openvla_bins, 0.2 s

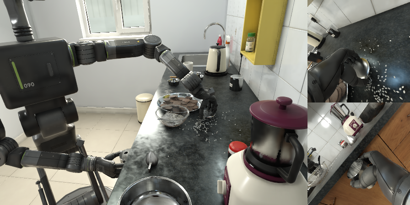R -104 233 832, 84 -20 50, 54 32 -78, 68, tips 15 6 124, 21 88 126, 4 89 126, -12 90 122, -28 89 109. L 271 56 988, 8 90 43, -81 30 -50, 72, tips 15 -2 124, 22 -89 125, 4 -89 125, -13 -82 121, -28 -84 109. Camera 1410, -6 -90 -42

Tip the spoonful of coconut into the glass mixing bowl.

128 128 128 128 128 128 142 128 128 128 128 128 128 128 128 128 128 128 128 128 128 128 124 133 118 128 128 128 151 128 128 128 128 128 128 128 128 128 128 128 128 128 128 128
